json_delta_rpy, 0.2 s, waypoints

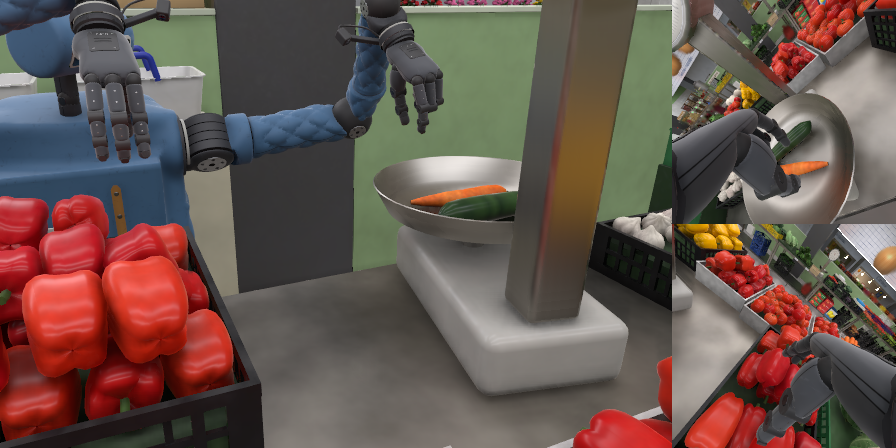R 522 83 350, 0 0 -100, 100 0 0, 96, tips 17 -13 122, 29 106 124, 6 107 125, -18 107 121. L 413 572 314, -1 14 -99, -99 -13 0, 28, tips 17 -16 123, 26 -77 125, 6 -44 74, -13 -40 66. Camera 1280 54 517, -85 36 -37, 39 92 0

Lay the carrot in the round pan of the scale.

{"done": true}
